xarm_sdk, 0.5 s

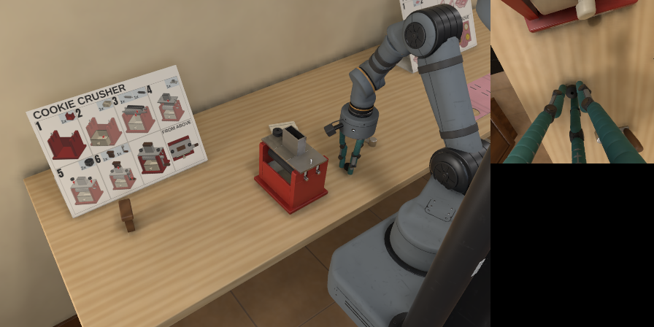R 430 -178 17, 0 0 -100, 86 50 0, 26. Base. Camera -187 591 872, 62 -40 -67, -55 -83 -1
arm.set_servo_cartesian([429.8, -178.4, 17.2, 180.0, 0.1, 120.3])
arm.set_gripper_position(170)
base.move(0.0, 0.0, 0.0)

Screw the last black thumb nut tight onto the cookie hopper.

arm.set_servo_cartesian([429.8, -178.5, 45.5, 180.0, 0.1, 120.2])
arm.set_gripper_position(112)
base.move(0.0, 0.1, 0.0)
